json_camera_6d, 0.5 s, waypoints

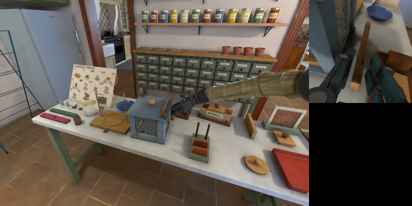R 112 52 923, -79 41 46, 29 -41 87, 31. Base. Camera 581, 0 -86 -51
{"arm": {"position": [0.112, 0.052, 0.923], "rotation": [-0.544, -0.815, -0.198, 0.293, -0.406, 0.866], "gripper": 0.031}, "base": [0.000, 0.000, 0.000]}

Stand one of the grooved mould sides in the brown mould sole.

{"arm": {"position": [0.095, 0.055, 0.930], "rotation": [-0.544, -0.816, -0.198, 0.294, -0.407, 0.865], "gripper": 0.031}, "base": [0.000, 0.000, 0.000]}
